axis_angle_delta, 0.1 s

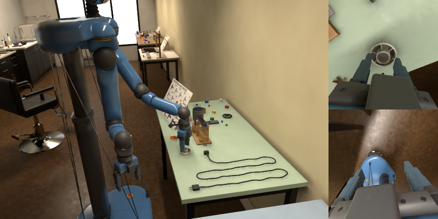R 135 -520 138, 0 0 -100, -82 -58 0, 94. L 479 -137 51, 0 0 -100, -64 -76 0, 52. Base. Camera 202 -1451 886, 11 91 -40, 99 -14 -5

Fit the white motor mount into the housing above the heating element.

right position: 0.0 0.0 0.0
left position: 0.1 0.0 0.0
base: 0.0 0.0 0.0
